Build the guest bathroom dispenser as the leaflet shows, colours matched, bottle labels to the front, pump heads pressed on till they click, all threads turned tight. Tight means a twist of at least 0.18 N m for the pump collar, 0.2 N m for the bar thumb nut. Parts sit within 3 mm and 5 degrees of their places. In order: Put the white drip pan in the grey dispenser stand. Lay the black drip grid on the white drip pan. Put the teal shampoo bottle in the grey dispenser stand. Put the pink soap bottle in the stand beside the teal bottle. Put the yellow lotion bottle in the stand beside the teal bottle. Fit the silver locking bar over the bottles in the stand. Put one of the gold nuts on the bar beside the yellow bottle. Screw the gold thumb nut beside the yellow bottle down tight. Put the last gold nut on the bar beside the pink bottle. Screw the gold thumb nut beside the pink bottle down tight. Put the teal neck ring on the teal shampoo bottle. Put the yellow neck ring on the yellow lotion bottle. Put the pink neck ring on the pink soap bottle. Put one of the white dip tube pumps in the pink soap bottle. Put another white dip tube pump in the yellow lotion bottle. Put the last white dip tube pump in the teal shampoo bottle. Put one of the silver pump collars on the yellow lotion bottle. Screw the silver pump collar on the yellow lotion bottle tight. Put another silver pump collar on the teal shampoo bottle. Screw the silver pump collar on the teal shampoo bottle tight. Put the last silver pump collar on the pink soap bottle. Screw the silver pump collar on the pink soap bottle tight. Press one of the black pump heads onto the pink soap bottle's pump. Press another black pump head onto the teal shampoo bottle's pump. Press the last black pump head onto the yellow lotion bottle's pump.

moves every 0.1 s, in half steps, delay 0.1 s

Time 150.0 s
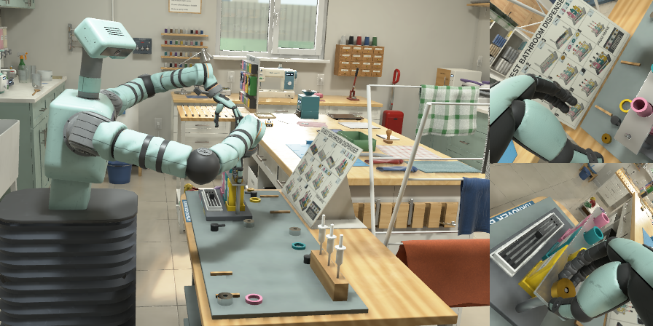C514 R501617688500600500474500597021t514521605i521554606m505555606e476586603 L489587755500600500402500518060t513497605i520424606m506424605e408560803

R498496500500448498500t499515495i498493497m500491497
Rt501525491i498490496m500487495
Rt501528490i498488496m500488495
R498496498498506500500
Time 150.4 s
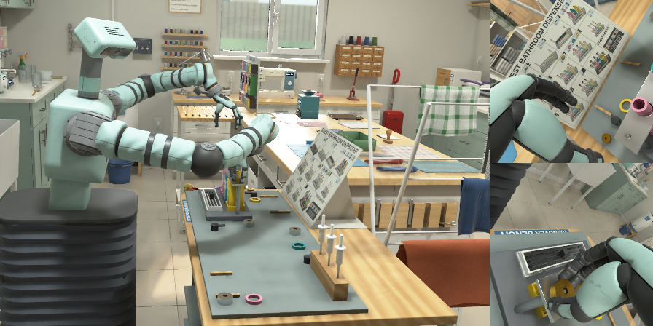C514 R501617688500600501437500578019t514522605i520553605m505553605e477585612 L489587755500600500402500518060t513497605i520424606m506424605e408560803

R498496498498530500500t500523492i498490497m499489496
R498498498500558500500t499519494i498492498m499491497
R498496498502572500500t500519494
R500498498500574500500
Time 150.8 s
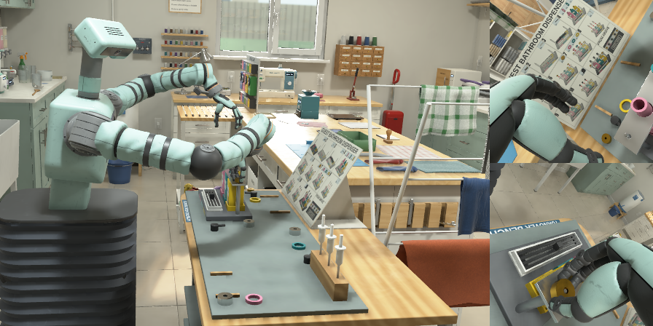C514 R501617688500600500463500593018t512522605i521552605m505554605e476586603 L489587755500600500402500518060t513497605i520424606m506424605e407560803

R500498500500572500500t503519494i498492497
R500498500502566500500
R500496500502542500500t507519494
hold
